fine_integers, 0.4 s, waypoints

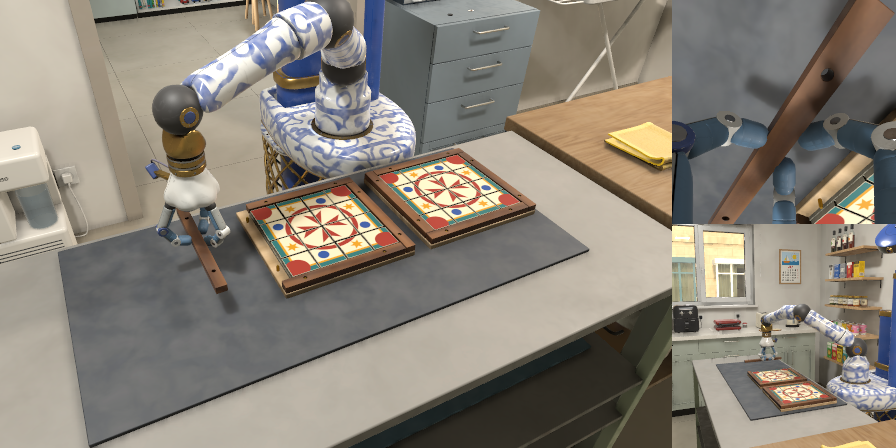R 401 -465 64, 1 -1 -100, -1 100 -1, 25, tips 0 -22 132, 17 10 132, -17 10 132. Base. Camera 1179 -601 680, -70 37 -61, 46 89 1
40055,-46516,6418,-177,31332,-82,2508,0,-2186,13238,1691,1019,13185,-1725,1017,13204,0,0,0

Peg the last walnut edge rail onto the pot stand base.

39121,-35990,5346,68,31182,-33,1025,0,-1791,13023,1682,743,13092,-1708,747,13101,-5,8,-1
